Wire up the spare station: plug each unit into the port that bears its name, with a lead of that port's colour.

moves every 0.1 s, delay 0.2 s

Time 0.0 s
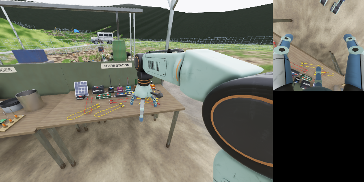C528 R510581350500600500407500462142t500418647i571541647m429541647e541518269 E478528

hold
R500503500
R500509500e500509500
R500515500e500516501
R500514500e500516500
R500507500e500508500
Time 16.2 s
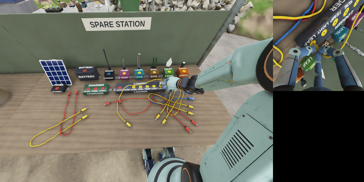C554 R549627356461569561463428559008t500482647i508504644m491504644e559513269 E497554

R501508499
R502513498
R502517497m512494493
R501518497
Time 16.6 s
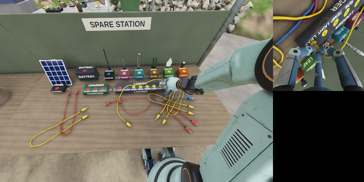C554 R549628356461569561463428558010t500482647i508506644m492506644e559513270 E497554

R500515499
R500512499
hold
R500511500498501499500
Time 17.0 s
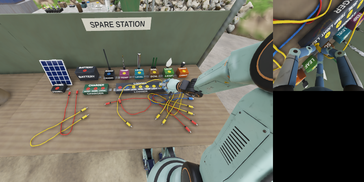C554 R550630355461568562464427558016t500482647i509512645m492512645e560514272 E497554

hold
hold
R498505503
R497499505
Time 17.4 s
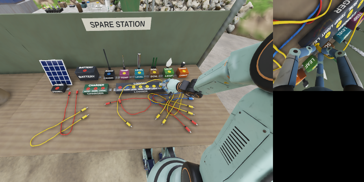C554 R550630355461568562464427558016t500482647i509513645m492512645e560514272 E497554

R496496505
R497496504
R499497502i488497494m512495493
Rm512498494
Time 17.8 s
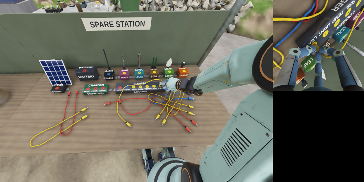C554 R549628356462569561464428559008t500482647i508504644m491503644e559513271 E497554

Ri489500495m512499494
hold
Ri508507503m492508503
R500499500i509508503m491509503
R501497498i510509503m490510503
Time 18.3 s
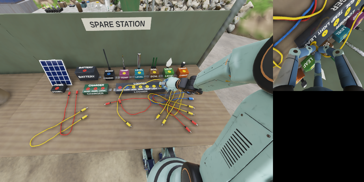C554 R549628356462570561463428559007t500482647i508503644m492502644e559513270 E497554

R506488490i504503501m495503501
R511477481499499501500m500499500
R513467477498500504500i498498500
R511463478495500507500
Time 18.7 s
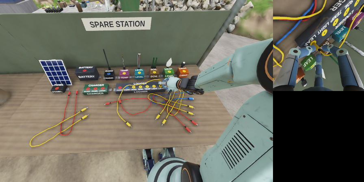C554 R550626354462569561464428559023t500482647i517511647m483511647e558512267 E497554

R504466484490498511500
R497472488483496514500
R491479490478494512500
R487483490474492509500
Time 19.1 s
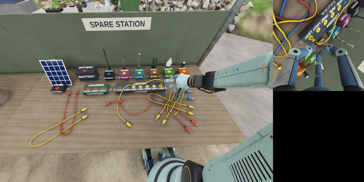C554 R554611346454569556470429564020t500482647i516509647m484509646e556507254 E497554

R482486489472491504500
R477489488471490499500
R473492486472489494500
R470494484473489490500
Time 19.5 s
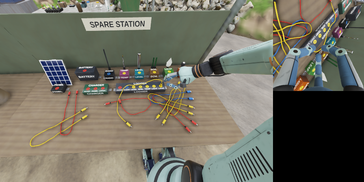C554 R548603340441577524471452583020t500482647i516509647m484509646e557508257 E497554

R467496483475489486500
R464499481476488483500
R462502480479488482500
R460504479482488480500
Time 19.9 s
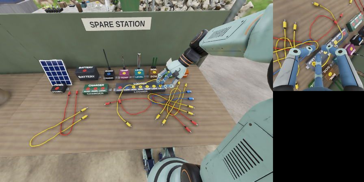C554 R535600332453586482453493588020t500482647i516509647m484509646e555511265 E497554

R458506477486487479500
R458508476488486479500
R457511476491486478500
R456514475493485478500
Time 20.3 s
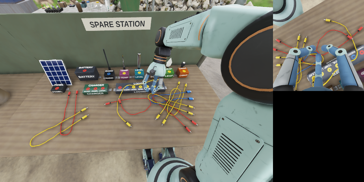C554 R519601322487587452442532575020t500482647i515509647m484509646e547515273 E497554

R456516474495485479500
R456520474497485479500
R457525474499486481500
R460529475500488485500
